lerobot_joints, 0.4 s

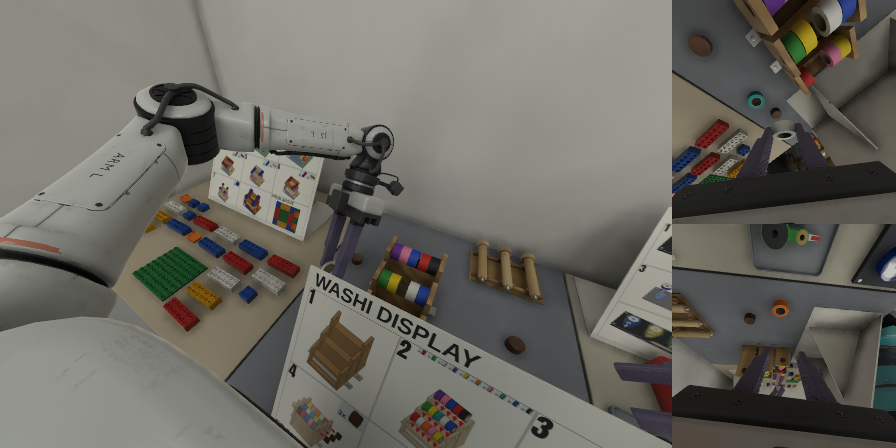R joints 114 73 -123 98 -39 69 103, 419 -255 155, -5 71 -71, -100 2 8, 50. L joints 105 32 -113 81 -54 102 11, 404 207 144, -52 4 -85, -48 -84 26, 41. Torso joints 383. Base. Camera 143 43 513, 67 39 -63, 51 -86 0
{"right_j1.pos": 114.1, "right_j2.pos": 73.1, "right_j3.pos": -122.9, "right_j4.pos": 98.4, "right_j5.pos": -38.9, "right_j6.pos": 69.1, "right_j7.pos": 102.8, "right_grip.pos": 39, "left_j1.pos": 105.4, "left_j2.pos": 32.0, "left_j3.pos": -113.1, "left_j4.pos": 80.7, "left_j5.pos": -54.1, "left_j6.pos": 102.2, "left_j7.pos": 11.2, "left_grip.pos": 32, "t1.pos": 382.8, "forward.pos": 0.0, "left.pos": 0.0, "turn_left.pos": 0.0}

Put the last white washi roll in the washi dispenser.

{"right_j1.pos": 114.0, "right_j2.pos": 73.1, "right_j3.pos": -123.0, "right_j4.pos": 98.4, "right_j5.pos": -38.9, "right_j6.pos": 68.9, "right_j7.pos": 102.7, "right_grip.pos": 39, "left_j1.pos": 104.7, "left_j2.pos": 41.6, "left_j3.pos": -103.3, "left_j4.pos": 90.3, "left_j5.pos": -56.4, "left_j6.pos": 86.4, "left_j7.pos": -10.6, "left_grip.pos": 29, "t1.pos": 383.9, "forward.pos": 0.0, "left.pos": 0.0, "turn_left.pos": 0.0}
